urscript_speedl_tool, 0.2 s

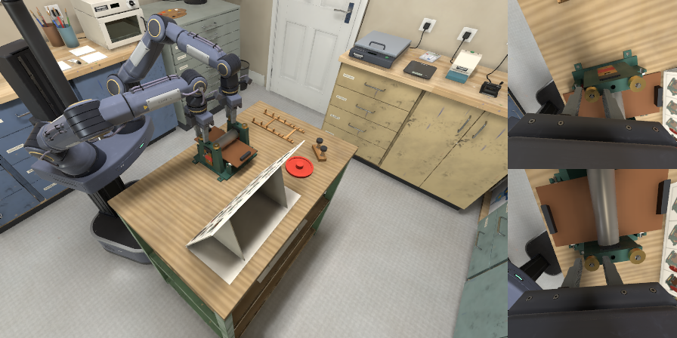R -178 627 733, 0 100 0, 72 0 -70, 36. L -75 628 861, 0 100 0, 52 0 -85, 36. Base. Camera 777, 3 74 67, 100 -4 0

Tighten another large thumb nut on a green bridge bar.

speedl(in_tool([0.002, -0.004, 0.003, 0.01, -0.01, -2.05]), a=5) # right
rq_move(172) # right
speedl(in_tool([-0.001, -0.001, 0.001, 0.01, -0.01, -2.04]), a=5) # left
rq_move(171) # left
set_base([0.000, 0.000, 0.00])
